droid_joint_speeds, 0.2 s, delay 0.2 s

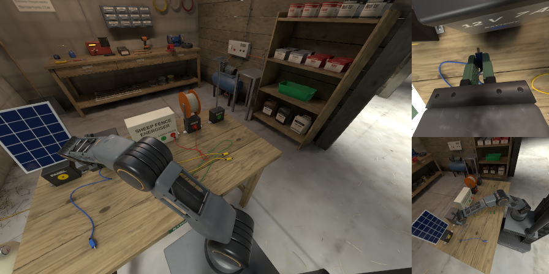R joints -34 41 70 -18 49 43, 602 315 87, 42 1 -91, 1 -100 -1, 12. Torso joints 386. Base. Camera 10 121 601, 63 -41 -66, -55 -84 0

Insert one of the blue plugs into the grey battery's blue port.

[0.14, 0.08, 0.00, 0.03, -0.11, -0.11, 1.00, 0.000, 0.000, 0.000, 0.00]
